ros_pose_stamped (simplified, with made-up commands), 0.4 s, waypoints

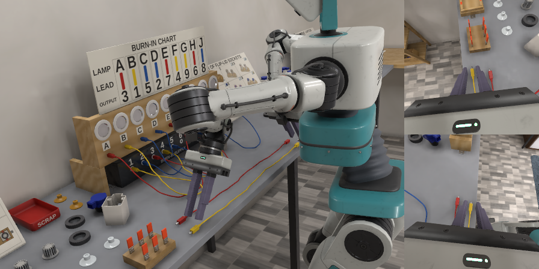R 236 -259 833, -12 -56 -82, -98 21 0, 26. L 350 362 832, 9 56 -82, 99 -17 0, 26. Base. Camera -138 1121 1393, 47 -81 -35, -88 -46 -11
right_pose: {position: {x: 0.2356, y: -0.2589, z: 0.8332}, orientation: {x: 0.601, y: -0.740, z: 0.192, w: 0.233}}
right_gripper: {position: 0.0258}
left_pose: {position: {x: 0.3501, y: 0.3624, z: 0.8325}, orientation: {x: -0.729, y: -0.616, z: -0.227, w: 0.194}}
left_gripper: {position: 0.0258}
base: {forward: 0.0000, left: 0.0000, turn_left: 0.000}

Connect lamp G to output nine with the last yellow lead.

right_pose: {position: {x: 0.2359, y: -0.2586, z: 0.7991}, orientation: {x: 0.593, y: -0.748, z: 0.183, w: 0.235}}
left_pose: {position: {x: 0.3503, y: 0.3608, z: 0.7992}, orientation: {x: -0.737, y: -0.607, z: -0.232, w: 0.188}}
